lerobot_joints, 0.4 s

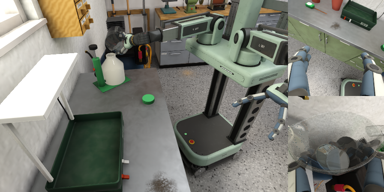R joints -8 90 93 -70 -72 121, 662 -308 1119, 42 -84 -33, -43 -51 74, 109, tips 0 -67 146, 12 60 147, -12 58 147. L joints 64 99 8 44 -80 33, 416 540 1102, 74 -4 -68, 7 -99 14, 126, tips 0 75 145, 12 -74 147, -12 -74 147. Torso joints 691. Camera 896 791 1537, -27 -74 -62, -93 37 -4
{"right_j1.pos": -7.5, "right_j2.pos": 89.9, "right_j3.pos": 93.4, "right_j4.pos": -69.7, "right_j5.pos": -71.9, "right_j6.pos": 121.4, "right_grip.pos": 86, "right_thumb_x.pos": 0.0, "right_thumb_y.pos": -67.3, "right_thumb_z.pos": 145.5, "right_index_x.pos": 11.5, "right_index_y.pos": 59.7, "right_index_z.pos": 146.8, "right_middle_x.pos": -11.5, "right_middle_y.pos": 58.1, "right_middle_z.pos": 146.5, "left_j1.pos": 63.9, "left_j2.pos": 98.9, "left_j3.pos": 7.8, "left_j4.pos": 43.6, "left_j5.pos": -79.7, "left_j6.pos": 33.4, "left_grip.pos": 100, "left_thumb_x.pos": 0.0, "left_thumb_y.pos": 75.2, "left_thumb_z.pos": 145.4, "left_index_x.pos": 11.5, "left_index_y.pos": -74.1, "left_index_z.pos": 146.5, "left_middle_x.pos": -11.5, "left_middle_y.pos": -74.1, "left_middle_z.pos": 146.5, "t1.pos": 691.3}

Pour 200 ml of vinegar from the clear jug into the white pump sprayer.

{"right_j1.pos": -7.6, "right_j2.pos": 89.9, "right_j3.pos": 93.3, "right_j4.pos": -69.7, "right_j5.pos": -72.0, "right_j6.pos": 121.4, "right_grip.pos": 75, "right_thumb_x.pos": 0.0, "right_thumb_y.pos": -23.5, "right_thumb_z.pos": 145.5, "right_index_x.pos": 11.5, "right_index_y.pos": 27.8, "right_index_z.pos": 147.2, "right_middle_x.pos": -11.5, "right_middle_y.pos": 26.9, "right_middle_z.pos": 145.1, "left_j1.pos": 63.9, "left_j2.pos": 98.9, "left_j3.pos": 7.9, "left_j4.pos": 43.6, "left_j5.pos": -79.7, "left_j6.pos": 33.3, "left_grip.pos": 100, "left_thumb_x.pos": 0.0, "left_thumb_y.pos": 75.2, "left_thumb_z.pos": 145.4, "left_index_x.pos": 11.5, "left_index_y.pos": -74.1, "left_index_z.pos": 146.5, "left_middle_x.pos": -11.5, "left_middle_y.pos": -74.1, "left_middle_z.pos": 146.5, "t1.pos": 691.4}
